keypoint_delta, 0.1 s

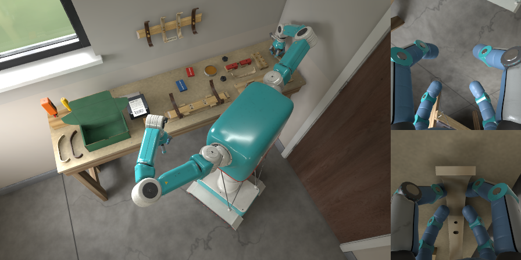R 580 1345 1357, 1 100 -1, 98 -1 -18, 28, tips 0 -20 122, 20 0 122, 0 21 122, -21 0 122. L -154 1158 552, 0 100 0, 90 0 44, 56, tips 0 34 123, 35 0 123, 0 -35 123, -34 0 123. Base. Camera 1363, 1 88 48, 100 -1 0

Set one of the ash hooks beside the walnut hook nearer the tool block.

R499460500515500498485500503t500520489i471500482m500472482r527500482 L500500499496500499504500503t500500500i501500500m500500500r500500500 B500500500
